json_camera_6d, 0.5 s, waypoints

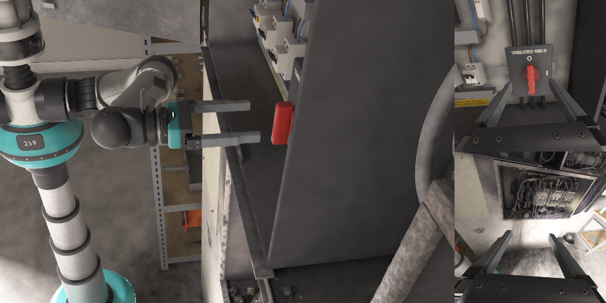R -640 143 867, 87 43 23, -9 61 -79, 80. L 36 -53 770, 99 -7 14, 15 65 -74, 80. Camera 2139, 5 -74 -67
{"right": {"position": [-0.640, 0.143, 0.867], "rotation": [0.479, -0.667, -0.571, -0.090, 0.609, -0.788], "gripper": 0.080}, "left": {"position": [0.036, -0.053, 0.770], "rotation": [0.045, -0.757, -0.652, 0.151, 0.650, -0.744], "gripper": 0.080}}

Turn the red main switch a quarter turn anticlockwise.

{"right": {"position": [-0.640, 0.143, 0.867], "rotation": [0.478, -0.667, -0.571, -0.090, 0.609, -0.788], "gripper": 0.080}, "left": {"position": [-0.029, -0.047, 0.761], "rotation": [0.048, -0.751, -0.658, 0.151, 0.657, -0.739], "gripper": 0.080}}
